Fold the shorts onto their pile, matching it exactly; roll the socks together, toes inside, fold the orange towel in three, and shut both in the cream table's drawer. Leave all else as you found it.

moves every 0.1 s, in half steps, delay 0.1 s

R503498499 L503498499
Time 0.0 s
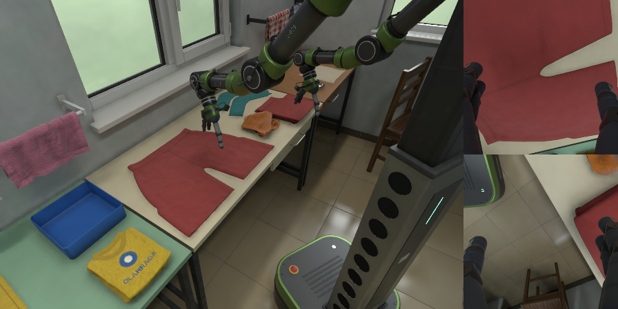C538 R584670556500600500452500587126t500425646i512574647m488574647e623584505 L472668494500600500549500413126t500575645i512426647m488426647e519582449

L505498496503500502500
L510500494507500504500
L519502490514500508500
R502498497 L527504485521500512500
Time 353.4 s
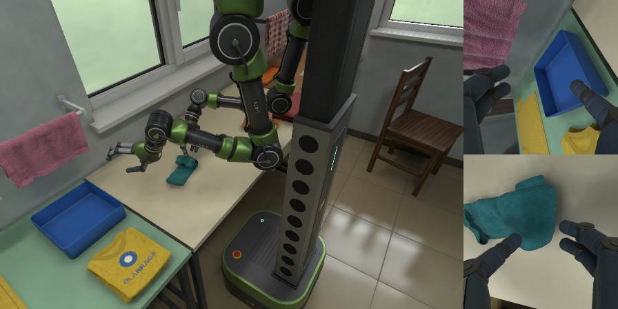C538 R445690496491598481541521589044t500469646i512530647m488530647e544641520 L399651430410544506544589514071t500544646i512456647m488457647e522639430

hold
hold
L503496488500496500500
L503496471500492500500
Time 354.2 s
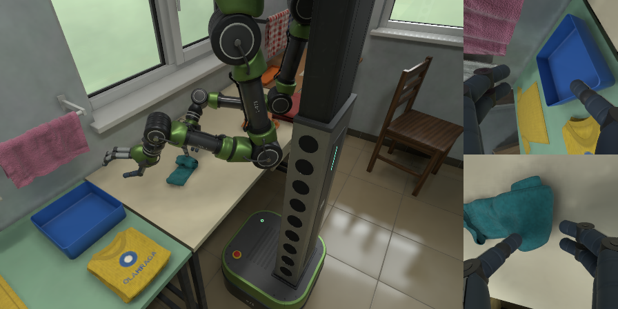C538 R445690496491598481541521589044t500469646i512530647m488530647e544641520 L398650420410544498543588518071t500544646i512456647m488457647e521639432

L501492410499474502500
L501492410499474502500
L500492415500474500500
L501492422500476500500
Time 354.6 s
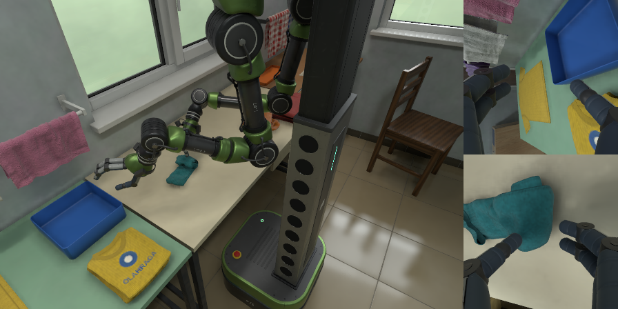C538 R445690496491598481541521589044t500469646i512530647m488530647e544641520 L398649404411543484539589525071t500544646i512456647m488457647e517640434

L504494437500480500500
L504494454500486500500
L503496474
L502498489
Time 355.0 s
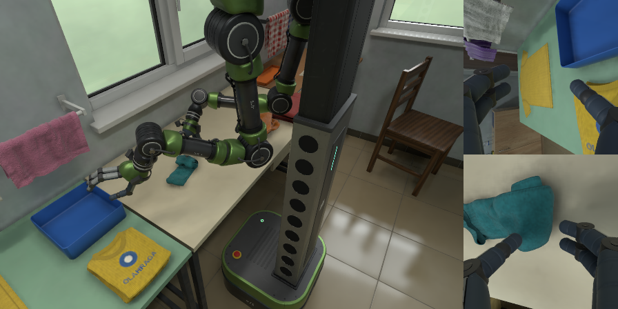C538 R445690496491598481541521589044t500469646i512530647m488530647e544641520 L398648393414544474536588529071t500544646i512456647m488457647e513641435

hold
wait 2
R503500502
R504500505 B500502500
R507500508 B500504500
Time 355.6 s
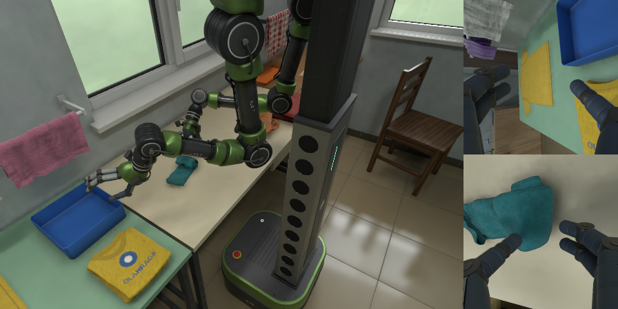C538 R445690497491598481541521589044t500469646i512530647m488530647e544641520 L398648392414544474536588530071t500544646i512456647m488457647e512641434

R510498510 B500507500
R513498514 B500509500
R515498518 B500511500
R515500522 B500512500
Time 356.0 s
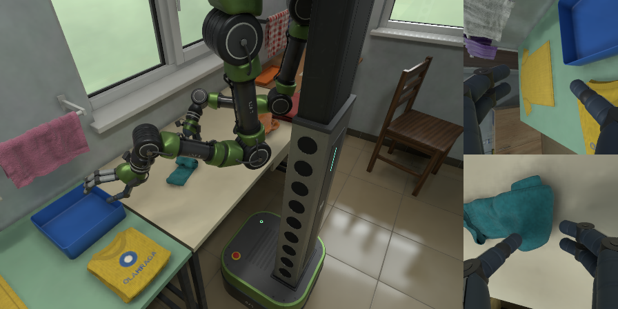C538 R445690496491598481541521589044t500469646i512530647m488530647e544641517 L396648389414544474536588529071t500544646i512456647m488457647e510641431

R518500524 B500513500
R521498528 B500514500
R523498529 B500515501
R522498531 B500515501
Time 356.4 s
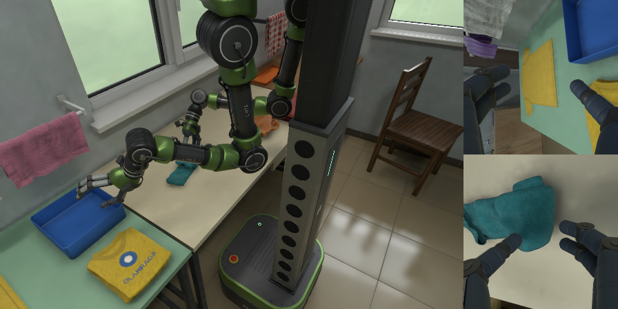C538 R445690496491598481541521589044t500469646i512530647m488530647e543642513 L393648384414544474536588529071t500544646i512456647m488457647e506641426

R522500531 B500515500
R522500531 B500515500
R523500529 B500515500
R521498528 B500514500
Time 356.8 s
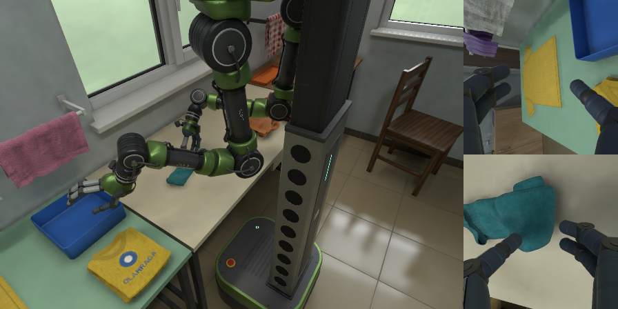C538 R445690496491598481541521589044t500469646i512530647m488530647e542642509 L390648379414544474536588530071t500544646i512456647m488457647e504641422

R519498527 B500513500
R518498524 B500511500
R516500521 B500510500
R513500517 B500508500
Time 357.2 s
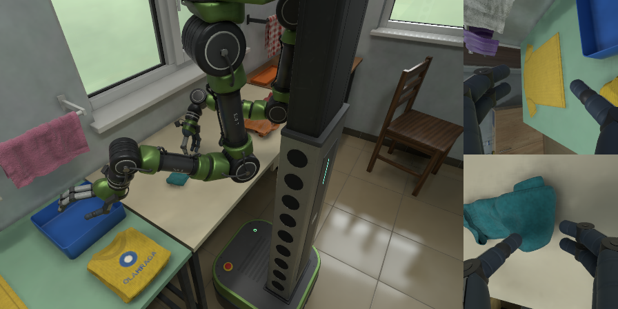C538 R445690496491598481541521589044t500469646i512530647m488530647e541642504 L387648374414544474536588530071t500544646i512456647m488457647e500641417

R511500513 B500506500
R508498509 B500503500
hold
hold
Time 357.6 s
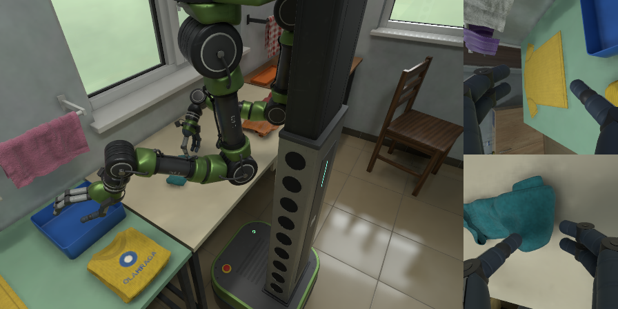C538 R445690496491598481541521589044t500469646i512530647m488530647e541642502 L385648372414544474536588530071t500544646i512456647m488457647e499641415

hold
hold
hold
R502502501
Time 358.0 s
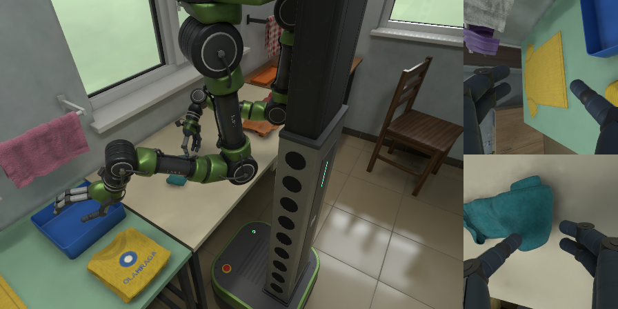C538 R445690497491598481541521589044t500469646i512530647m488530647e541642502 L385648372414544474536588530071t500544646i512456647m488457647e499641415

R502506501500498500500t500501500i500499500m500499500
R501512503499496502500
R501516503497494501500
R501520503497494501500t500504499i500496499m500497499
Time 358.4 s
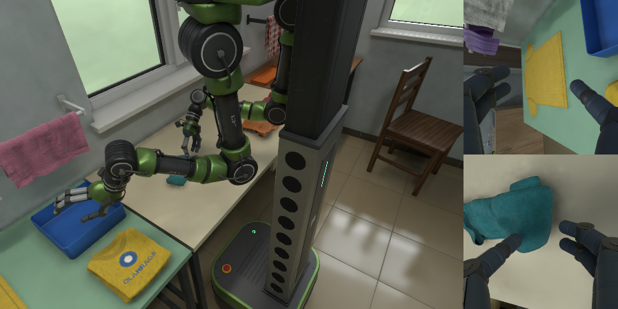C538 R445691497491598481540521589043t500470646i512529647m488529647e541642502 L385648372414544474536588530071t500544646i512456647m488457647e499641415

R501522503497494501500t500501500i500499500m500499500
R501524503497494501500t500504499i500497499m500497499
R502524501t500499500i500500501m500501500
R503524499500496500500t500503500i500497500m500498500
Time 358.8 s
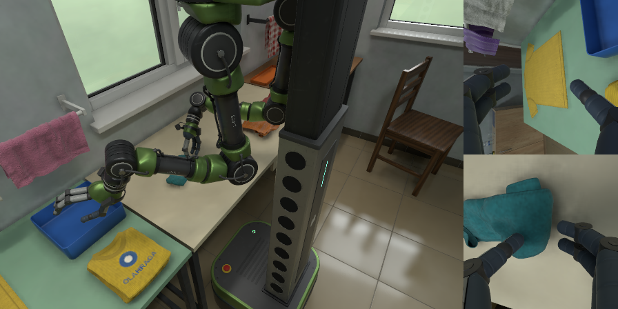C538 R445696497491597478536523590039t500472645i512527646m488528646e539642502 L385648372414544474536588530071t500544646i512456647m488457647e499641415

R503524499t500500501i500499500
R501522498t500503500i500498499
R501520498t500499500i500501500
R501516498i500501500
